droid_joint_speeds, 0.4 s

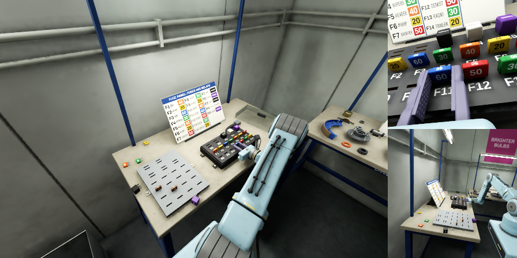R joints 76 64 3 98 74 95 -12, 389 -497 56, 100 0 -7, 0 -100 0, 28. Torso joints 575. Base. Head -38 38. Camera 7 132 712, 61 -49 -62, -62 -78 0

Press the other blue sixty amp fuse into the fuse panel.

[0.00, -0.02, 0.00, 0.00, -0.01, 0.01, 0.02, 1.00, -0.001, 0.000, 0.000, 0.000, 0.00, 0.00]
